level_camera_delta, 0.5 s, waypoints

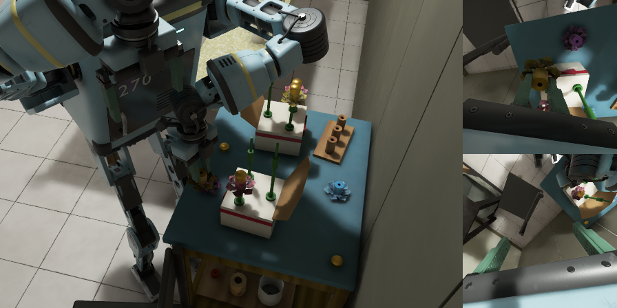R -133 496 571, 0 100 0, 77 0 64, 110. L -65 867 719, 11 99 -9, 62 1 78, 27. Base. Camera 1055, 1 74 67, 100 -1 0

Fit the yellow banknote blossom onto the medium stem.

R500500500 L615385524499507499497 B500500500
